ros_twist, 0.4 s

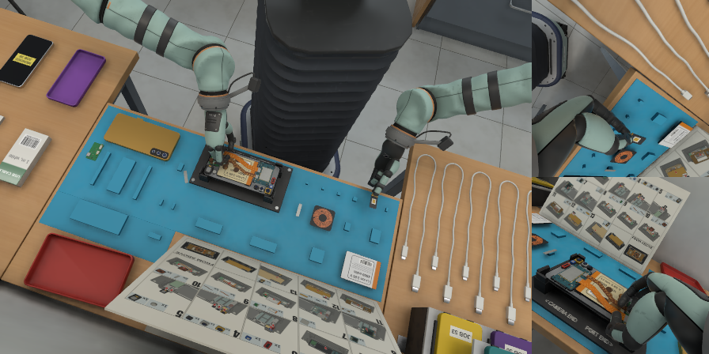R 327 -250 37, 17 30 -94, 92 -39 4, 3, tips 15 28 90, 15 51 92, 5 37 62. L 431 64 41, 86 -51 -6, 9 4 99, 0, tips 14 -35 104, 14 -44 105, 5 -38 52. Base. Camera 647 -244 724, -36 10 -93, 7 99 8

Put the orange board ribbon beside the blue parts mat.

right_twist: {linear: {x: -0.001, y: -0.001, z: -0.006}, angular: {x: 0.00, y: 0.00, z: 0.00}}
right_gripper: {position: 0.003}
right_thumb: {thumb_x: 0.000, thumb_y: 0.000, thumb_z: 0.000}
right_index: {index_x: 0.000, index_y: 0.000, index_z: 0.000}
right_middle: {middle_x: 0.000, middle_y: 0.000, middle_z: 0.000}
left_twist: {linear: {x: 0.000, y: 0.000, z: 0.000}, angular: {x: 0.00, y: 0.00, z: 0.00}}
left_gripper: {position: 0.000}
left_thumb: {thumb_x: 0.000, thumb_y: 0.000, thumb_z: 0.000}
left_index: {index_x: 0.000, index_y: 0.000, index_z: 0.000}
left_middle: {middle_x: 0.000, middle_y: 0.000, middle_z: 0.000}
cmd_vel: {linear: {x: 0.000, y: 0.000}, angular: {z: 0.000}}
